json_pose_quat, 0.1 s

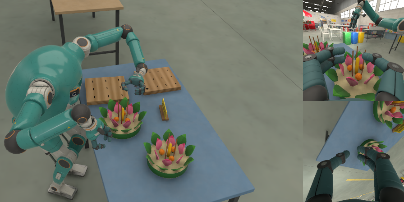R 462 -403 1011, 27 30 -91, 22 90 37, 17, tips 0 -18 146, 12 16 146, -12 17 146. L 460 33 956, -1 -100 2, -100 1 1, 37, tips 0 28 131, 12 -26 131, -12 -26 131. Base. Camera 783 -1255 2024, -12 75 -65, 97 22 8
{"right": {"position": [0.462, -0.403, 1.011], "rotation": [0.116, 0.136, 0.969, 0.173], "gripper": 0.017, "thumb": [0.000, -0.018, 0.146], "index": [0.012, 0.016, 0.146], "middle": [-0.012, 0.017, 0.146]}, "left": {"position": [0.460, 0.033, 0.956], "rotation": [0.509, 0.495, -0.497, 0.499], "gripper": 0.037, "thumb": [0.000, 0.028, 0.131], "index": [0.012, -0.026, 0.131], "middle": [-0.012, -0.026, 0.131]}, "base": [0.000, 0.000, 0.000]}

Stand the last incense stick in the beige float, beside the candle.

{"right": {"position": [0.462, -0.402, 1.011], "thumb": [0.000, -0.017, 0.146]}, "left": {"position": [0.461, 0.080, 0.985], "rotation": [0.510, 0.494, -0.497, 0.499], "gripper": 0.040, "thumb": [0.000, 0.029, 0.131], "index": [0.012, -0.028, 0.131], "middle": [-0.012, -0.028, 0.131]}}
